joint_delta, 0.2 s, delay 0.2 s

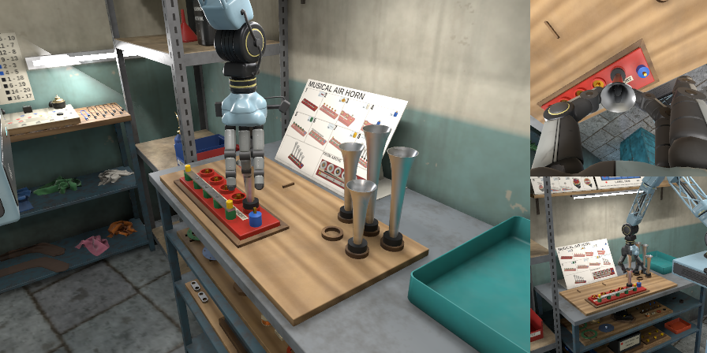R joints -14 40 1 115 -2 25 141, 624 150 165, 0 0 -100, -56 -83 0, 37, tips 0 -34 175, 30 103 173, 0 27 178, -30 94 176. Torso joints 709. Base. Camera 210 -593 523, 48 77 -42, 84 -54 -4

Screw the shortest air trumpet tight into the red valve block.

R415503395502665509670485t500511497i500505496m500482494 B500500500
